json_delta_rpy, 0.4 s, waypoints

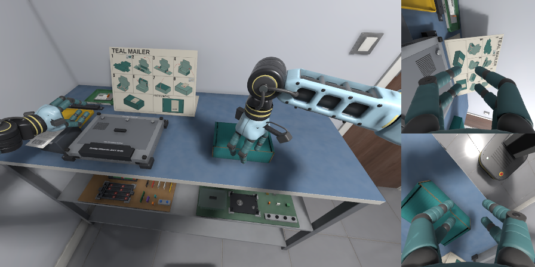R 444 -132 1001, 0 0 -100, -67 74 0, 49, tips 18 -32 131, 19 33 131, -19 33 131, -19 -32 131. L 634 446 1010, 91 -32 -26, 25 -9 97, 23, tips 18 19 131, 19 -20 131, -19 -20 131, -19 20 131. Base. Head 0 45. Camera 136 2 1377, 71 0 -71, 0 -100 0

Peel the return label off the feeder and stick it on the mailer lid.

{"right": {"position": {"x": -0.2, "y": 0.1, "z": 0.1}, "rotation": {"roll": 0.1, "pitch": -0.1, "yaw": 0.1}, "thumb": {"thumb_x": 0.9, "thumb_y": 0.3, "thumb_z": -1.0}, "index": {"index_x": 0.0, "index_y": -0.7, "index_z": -0.2}, "middle": {"middle_x": 0.0, "middle_y": -0.3, "middle_z": -0.5}, "ring": {"ring_x": 0.0, "ring_y": 0.3, "ring_z": -0.2}}, "left": {"position": {"x": -0.1, "y": -0.1, "z": 0.2}, "thumb": {"thumb_x": -0.2, "thumb_y": -0.1, "thumb_z": 0.0}, "index": {"index_x": 0.0, "index_y": -0.5, "index_z": 0.4}, "middle": {"middle_x": 0.0, "middle_y": -0.3, "middle_z": 0.3}, "ring": {"ring_x": 0.0, "ring_y": 0.1, "ring_z": 0.3}}, "base": {"forward": -78.7, "left": 58.6, "turn_left": 6.0}, "head": {"pan": -0.1, "tilt": 0.0}}
